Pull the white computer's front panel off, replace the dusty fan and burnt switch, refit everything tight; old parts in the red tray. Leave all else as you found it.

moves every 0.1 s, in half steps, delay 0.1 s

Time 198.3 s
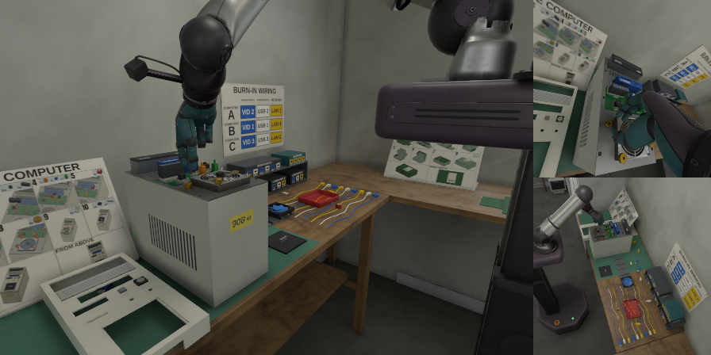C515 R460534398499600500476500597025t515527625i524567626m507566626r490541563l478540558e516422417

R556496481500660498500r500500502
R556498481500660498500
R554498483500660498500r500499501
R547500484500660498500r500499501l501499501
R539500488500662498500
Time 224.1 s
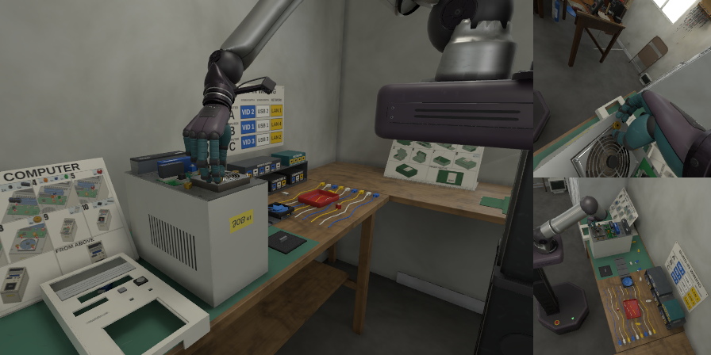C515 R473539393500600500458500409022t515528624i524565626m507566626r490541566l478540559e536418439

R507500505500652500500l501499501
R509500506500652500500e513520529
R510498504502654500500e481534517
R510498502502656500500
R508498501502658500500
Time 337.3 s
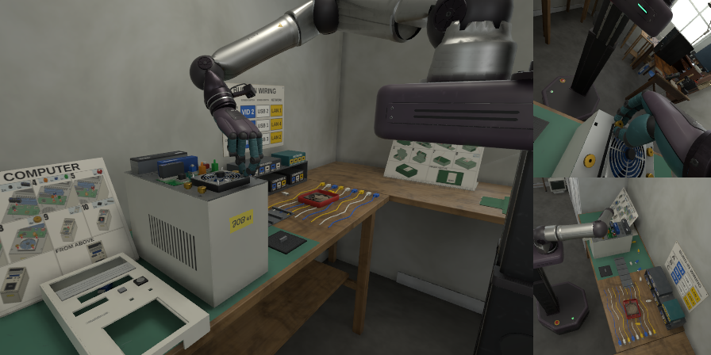C515 R486541410501600500568500427008t515534624i524556625m506557625r490543556l478542551e537450458

hold
Rt502507498i499497499m500498499
R504498501500496502500t500501500i500499500m500499500
R504496501500470502500t500498500i500502500m500502500
R502496500502436502500t500496500i500504500m500505500
R502496500502398500500t501494500i500509500m500508500r500499502l500499501
R500494498502370500500i500507500m500508500r500496504l501498505
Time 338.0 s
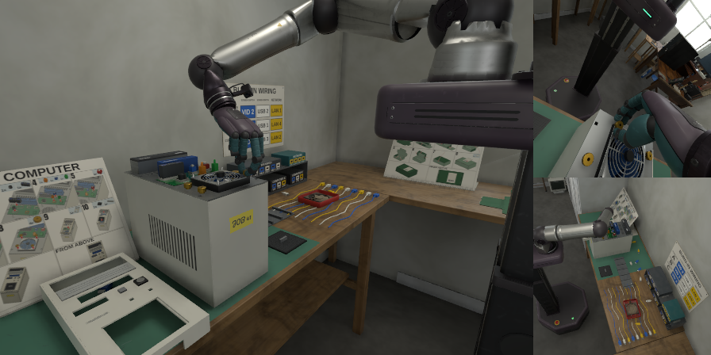C515 R487540410500600500580500440014t514531624i524559625m506560625r490543556l478542551e532450455

R500492498500354498500t500499500m500504500r500499505l500499503
R500490498500346498500t500501500r500499503l501498505
R502492498500342498500r500501504l501499504
R502494498502340498500e469470458
R502494498502340500500r500501503
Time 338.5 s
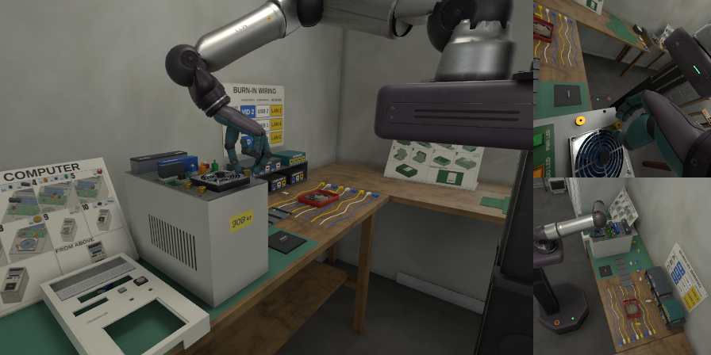C515 R487539409500600499594500534022t515528624i524565625m506566625r490541562l479539558e522446445

R502496498502340500500r500500502l500500501
R502496498500340500500l500500501
R502498498502340498500e532450504
R502498498502342498500r500499501
R505498497500342500500
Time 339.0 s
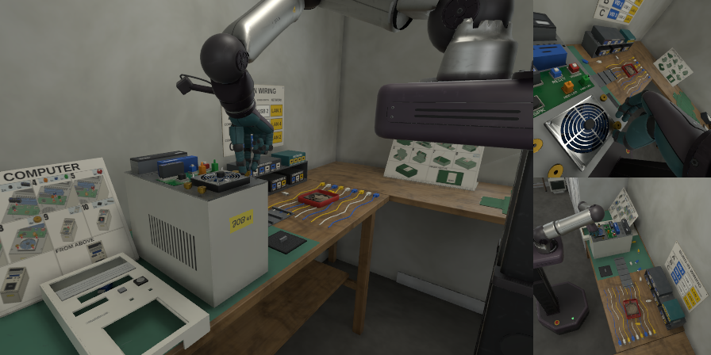C515 R486539410500600500514500599022t515528624i524565625m506566625r490541565l479539559e525437443

R505498497500342500500e590444540
R507498497500340500500
R507498497500340500500r500500501e627450551
R509498497500340500500
R509498497500340500500
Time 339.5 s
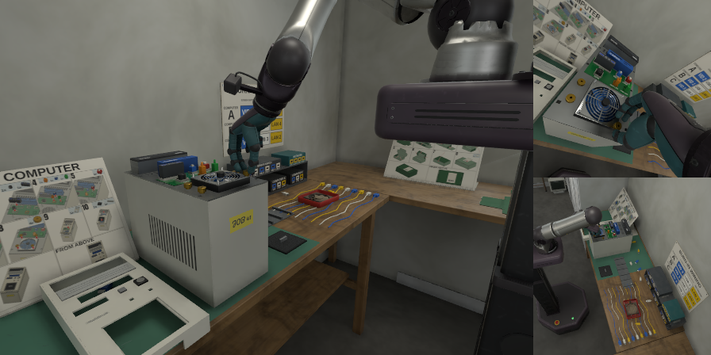C515 R486539409501600500420501560022t515528624i524565625m506566625r490540566l479539559e545426451

R508498499500340502500
R508498501498342502500
R508498503498344500500
R506498503498346500500
R506498503498346500500e456500482
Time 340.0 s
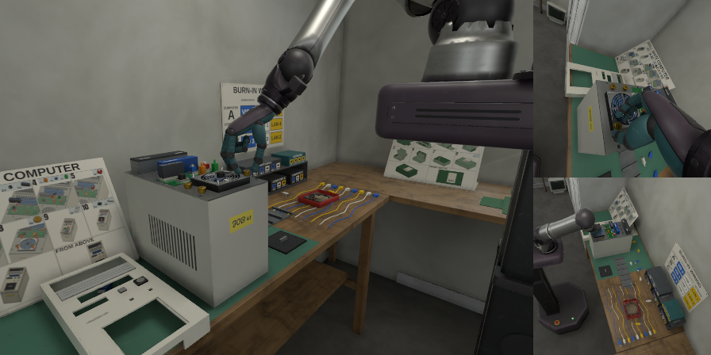C515 R486539409500600501409500458022t515528624i524565625m506566625r490540566l479539559e556417450

R506498503498344498500
R506498503498342498500
R506498503498342498500
R503498505501342496500
R503500505501342496500
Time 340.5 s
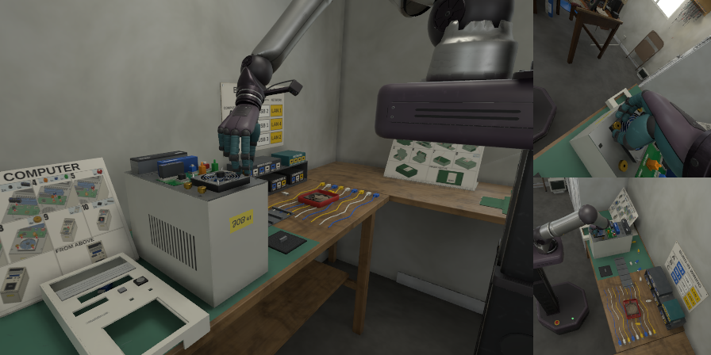C515 R487539409499600500492500400022t515528624i524565625m506566625r490540566l479539559e542423448

R502500502501342496500
R500502500501342496500
R500504500500346498500
R500504500502360498500
R500504500502382498500
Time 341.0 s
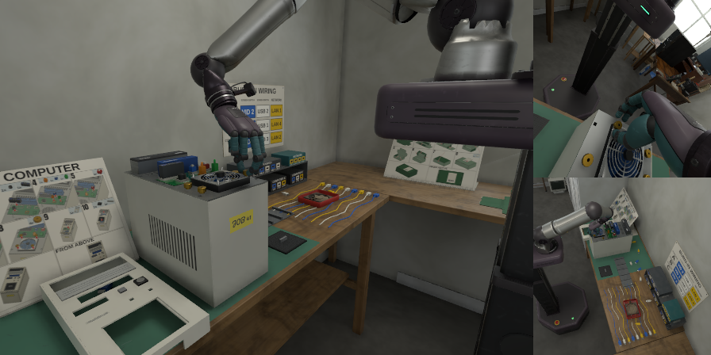C515 R487540409499600499583501445022t515528624i524565625m506566625r490540566l479539559e525431440

R500502500502420498500
hold
R502498500500482498500
hold
hold
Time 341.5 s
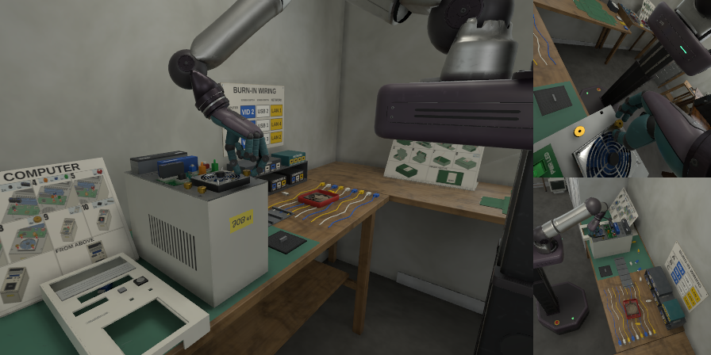C515 R486540410500600500599500486022t515528624i524565625m506566625r490540566l479539559e520432435

hold
R502500498t500505500i500496500m500495500
hold
Rt500505500i500495500m500495500
Rt500505500i500495500m500495500
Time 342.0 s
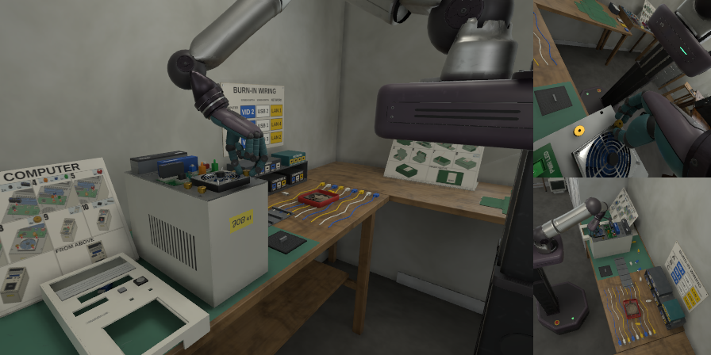C515 R486540409500600500599500486014t515533625i524561625m506561625r490540566l479539559e520432435

Rt500505500i500495500m500495500
R504498501500504500500t500500499i499500500m500495500
R504498501500530500500t500504499i499498499m500499499
R504500501500562502500t501509497i499496498m500497498r500500498l500500499
R504500501500600502500t501515496i499493498m500495497r500500497l500500497
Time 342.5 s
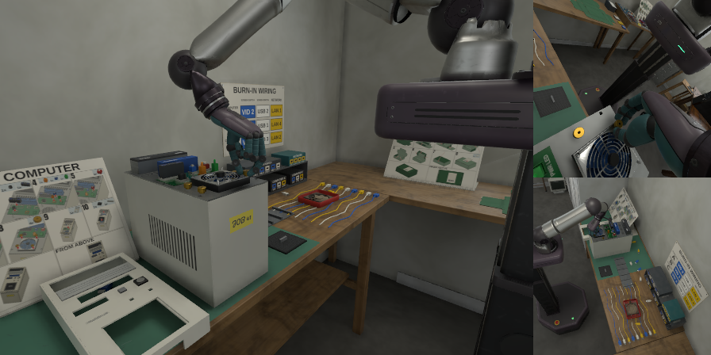C515 R486540409500600500597500474010t515534625i524559625m506558625r490540566l479539559e521432436

R504498501500628502500t502512497m500496498l501500497e557484546
R504498501500648500500t502513496m500495498r500500497
R504498501498656500500t503514496i498493498r500500497l501501498
R504498501498660500500t503516495m499494498l500500498
R504498501498660502500r499500497l500500498
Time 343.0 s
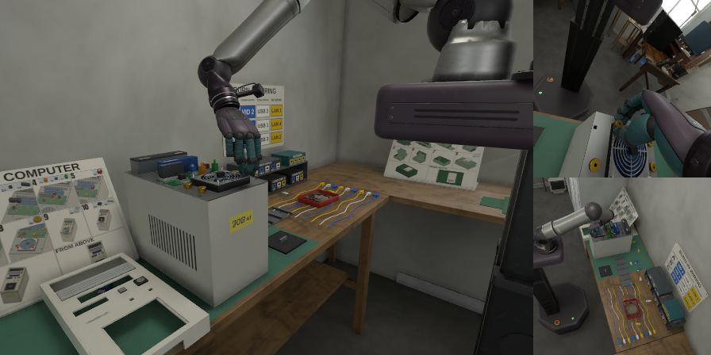C515 R486541409500600501536501407008t514534625i524558625m506557625r491540561l479540555e535427446

R504498501498660502500l500500498
R504498499498660502500m500495497r500500497l500501498
R504498499498658500500
R504498499500656500500r500501498l500501498
R506498499500654500500
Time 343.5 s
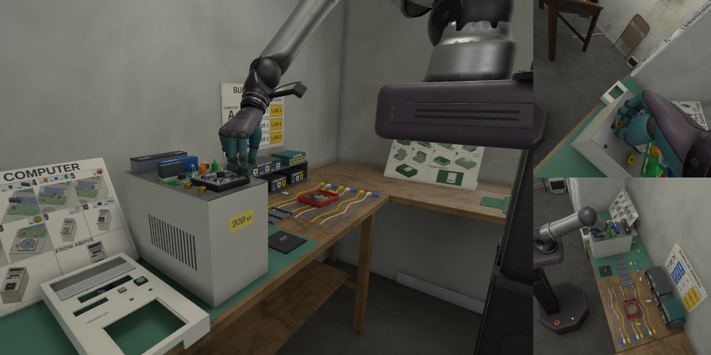C515 R486540410500600500435500424008t514534625i524558625m506556625r490540558l479541552e553419450

R506498499502652500500e541520532
R506498499502654500500m500496498r500501499l500501499e512544539
R506500499502656500500
R506498499502656500500
R505498497502658500500t504516494r499501499
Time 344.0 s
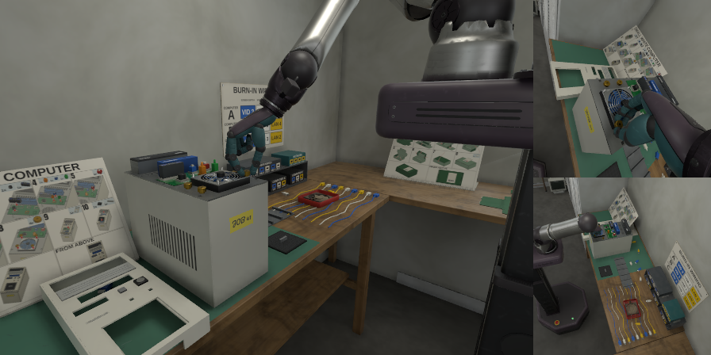C515 R486541410501600499402501519008t514534625i524558625m506556625r490542557l478542551e553426455

R505498497502658500500e368562467
R503498496504658501500
R503498496504658501500e376566452
R503498496504658499500
R503498496502660498500
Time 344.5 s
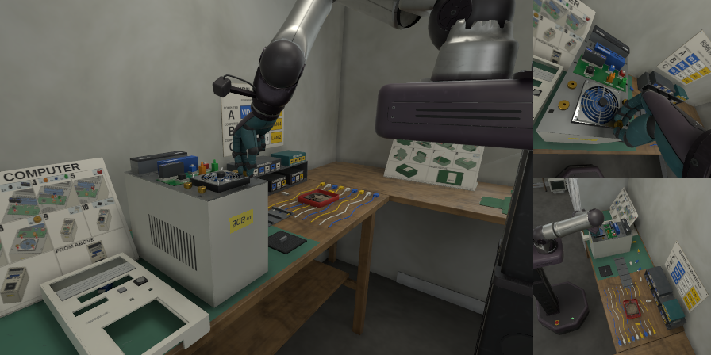C515 R486541409499600499469501595008t514534624i524557625m506556625r489542556l478542551e530437448

R502498498502660498500e434564472
R502498498502658498500e451550477
R502498498500658498500e467532482
R502496498500658498500
R502498500500660498500
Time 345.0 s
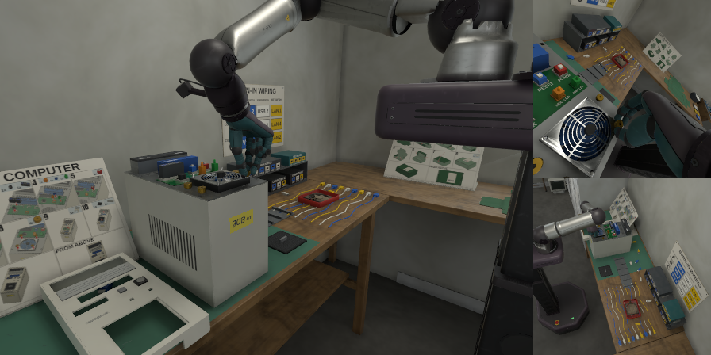C515 R486541409499600500569501572008t514534624i524558625m506557625r489542556l478542551e521446444

R502498500500660498500
R502498500500660500500
R502498500500660500500e556532561
R504498501500656500500
R504498503498642500500t507516495r500501500e581526569
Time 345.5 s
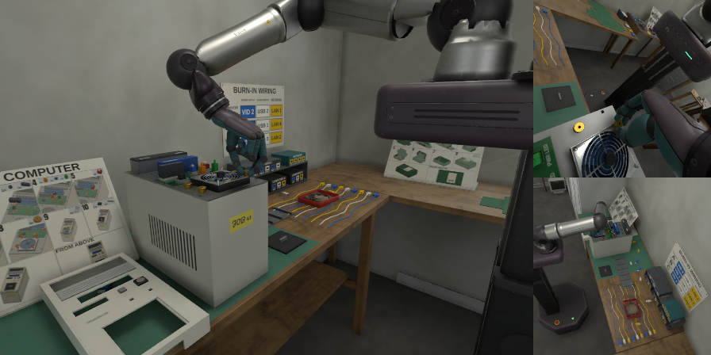C515 R486541409500600501596501474007t512535624i524558625m506556624r489542556l478542551e527451452

R504496503498620500500
R504496503498582500500
Rt510516495i499493497m500497499
R506498501
hold
